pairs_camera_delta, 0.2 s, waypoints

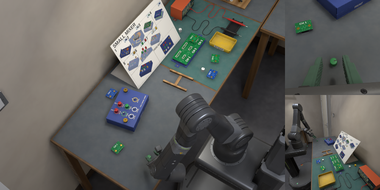R 43 278 1679, -38 -14 91, 81 -53 26, 36. Base. Camera 1652, -6 -53 -85

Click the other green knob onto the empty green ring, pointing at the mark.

position x=-3 y=+13 z=+35 rotation rx=+1.1 ry=+0.7 rz=+2.3 | base forward=+0 left=+0 turn_left=+0.0
